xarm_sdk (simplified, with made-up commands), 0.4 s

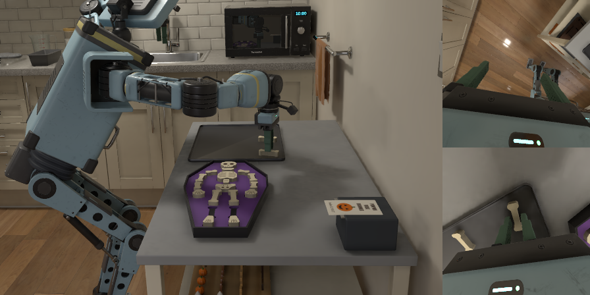R 546 -376 34, 0 -1 -100, -59 -80 1, 21. L 377 441 321, 0 0 -100, 0 -100 0, 110. Base. Camera -89 -1840 555, 29 91 -31, 95 -31 -3
right.set_servo_cartesian([546.2, -376.0, 34.5, 179.5, -0.1, -36.4])
right.set_gripper_position(163)
left.set_servo_cartesian([376.5, 440.6, 321.4, -180.0, 0.0, 0.1])
left.set_gripper_position(850)
base.move(0.0, 0.0, 0.0)

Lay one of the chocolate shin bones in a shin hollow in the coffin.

right.set_servo_cartesian([547.3, -375.8, 25.3, 179.6, -0.2, -36.5])
base.move(0.0, -0.3, 0.0)
